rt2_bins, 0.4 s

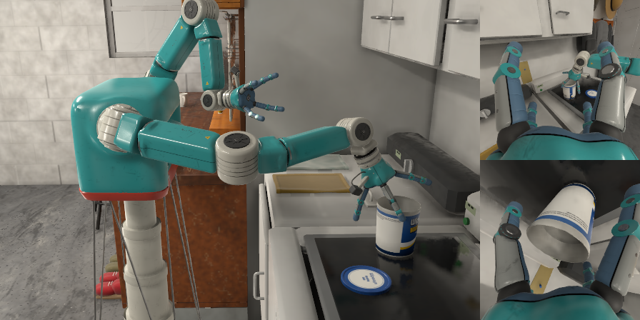R 707 -324 1059, 51 -3 -86, 7 100 1, 126, tips 0 -73 123, 96 0 108, 0 72 123, -96 0 108. L 414 -29 1277, 77 -62 16, -56 -54 63, 126, tips 0 73 123, 73 0 123, 0 -73 123, -73 0 123. Camera 339 -1368 1518, -1 95 -31, 100 0 -1

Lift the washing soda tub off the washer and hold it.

0 134 128 118 128 128 128 0 128 128 128 128 128 128 128 128 128 128 128 128 128 128 128 128 128 128 0 128 128 128 128 128 128 128 128 128 128 128 128
